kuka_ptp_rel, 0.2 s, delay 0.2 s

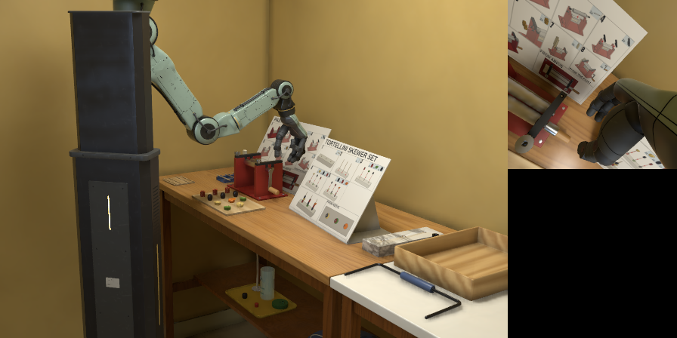R joints 51 28 90 1 -103 -4, 455 -433 1022, -26 26 -93, 63 -68 -37, 50, tips 19 22 148, 31 91 150, 8 91 150, -13 49 79. Torso joints 776. Base. Camera -1865 -844 1523, 95 22 -23, 23 -97 1

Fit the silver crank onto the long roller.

END
